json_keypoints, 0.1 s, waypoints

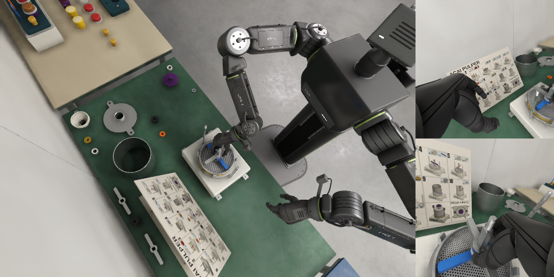R 515 -17 910, 23 33 -92, 82 -57 0, 18, tips 13 17 104, 13 58 106, 5 38 53, -9 36 47, -18 35 43. L 459 240 1102, 3 -45 -89, -100 -6 0, 26, tips 13 -13 105, 13 -66 105, 5 -37 62, -8 -34 55, -18 -33 50. Base. Camera 738 203 1844, -21 -30 -93, -91 42 7
{"right": {"points": [487.3, -56.4, 1020.3, 499.3, -5.8, 910.5, 530.3, -27.5, 910.4], "thumb": [13.4, 17.5, 104.5], "index": [13.3, 58.2, 105.8], "middle": [5.0, 37.7, 53.1], "ring": [-8.9, 35.9, 47.0], "little": [-18.4, 35.2, 42.6]}, "left": {"points": [456.3, 294.1, 1209.4, 436.4, 238.4, 1102.5, 482.5, 241.1, 1102.5], "thumb": [12.6, -12.6, 104.8], "index": [12.6, -66.0, 105.4], "middle": [5.5, -36.8, 62.2], "ring": [-8.5, -33.7, 55.3], "little": [-18.1, -32.9, 49.9]}, "base": [0.0, 0.0, 0.000]}

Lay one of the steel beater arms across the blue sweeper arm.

{"right": {"points": [486.6, -56.3, 1021.1, 496.7, -4.3, 911.3, 531.6, -28.8, 911.2], "thumb": [13.4, 14.5, 104.5], "index": [13.3, 63.2, 105.9], "middle": [5.0, 36.7, 59.1], "ring": [-8.9, 34.9, 50.0], "little": [-18.4, 34.2, 45.6]}, "left": {"points": [455.8, 293.4, 1209.8, 436.1, 237.6, 1102.8, 482.3, 240.4, 1102.9], "thumb": [13.4, -12.2, 104.8], "middle": [5.5, -36.8, 62.3], "ring": [-8.6, -33.7, 53.9], "little": [-17.5, -33.2, 50.0]}, "base": [0.0, 0.8, -0.001]}
